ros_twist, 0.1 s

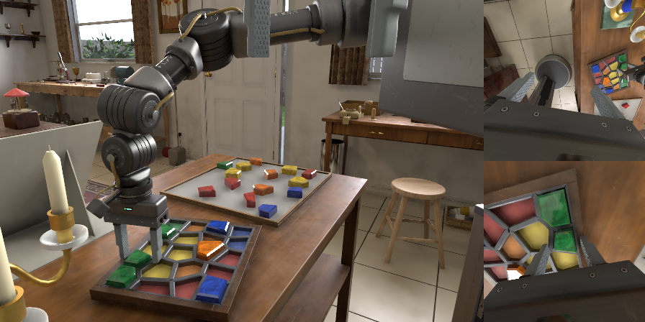R 598 -195 37, 0 0 -100, 91 -40 0, 60. L 401 149 418, 0 0 -100, 49 -87 0, 110. Base. Camera 506 419 406, -17 -94 -29, -98 18 0

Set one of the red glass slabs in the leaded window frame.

right_twist: {linear: {x: 0.007, y: -0.007, z: 0.050}, angular: {x: 0.00, y: 0.00, z: 0.00}}
right_gripper: {position: 0.060}
left_twist: {linear: {x: 0.000, y: 0.000, z: 0.000}, angular: {x: 0.00, y: 0.00, z: 0.00}}
left_gripper: {position: 0.110}
cmd_vel: {linear: {x: 0.000, y: 0.000}, angular: {z: 0.00}}
